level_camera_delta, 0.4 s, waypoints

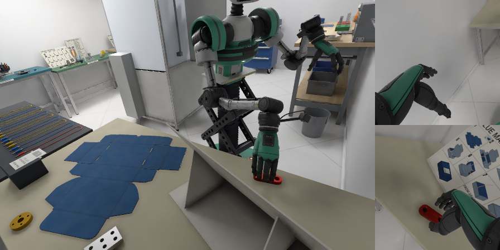R 220 497 477, 0 100 1, -34 0 -94, 46, tips 15 16 125, 21 77 126, 4 78 126, -13 78 122, -28 80 109. L 605 318 912, 0 100 0, -56 0 83, 96, tips 15 12 123, 21 -106 124, 4 -106 125, -12 -107 122, -28 -104 102. Base. Camera 1333, -6 51 86, 99 11 0

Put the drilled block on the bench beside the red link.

R448464555500500500530t500485500i500515500m500515500r500514500l500514498 L500500500 B500500500
